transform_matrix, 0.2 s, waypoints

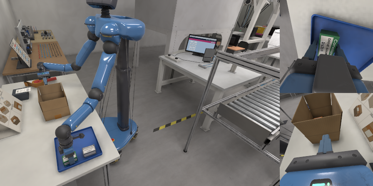R 565 -205 164, -1 88 -47, 100 1 -1, 0. L 508 580 29, 0 -1 -100, 2 -100 1, 60. Base. Camera 474 1246 870, -46 -71 -53, -86 51 6
right matrix: -0.001 1.000 -0.013 0.565 0.475 0.012 0.880 -0.205 0.880 -0.005 -0.475 0.164; gripper: 0.000
left matrix: 1.000 0.019 0.000 0.508 0.019 -1.000 -0.006 0.580 0.000 0.006 -1.000 0.029; gripper: 0.060
base: 0.000 0.000 0.000

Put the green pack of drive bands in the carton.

right matrix: -0.002 1.000 -0.013 0.565 0.475 0.013 0.880 -0.205 0.880 -0.005 -0.475 0.164
left matrix: 1.000 0.019 0.001 0.507 0.019 -1.000 -0.005 0.580 0.001 0.005 -1.000 0.030; gripper: 0.040
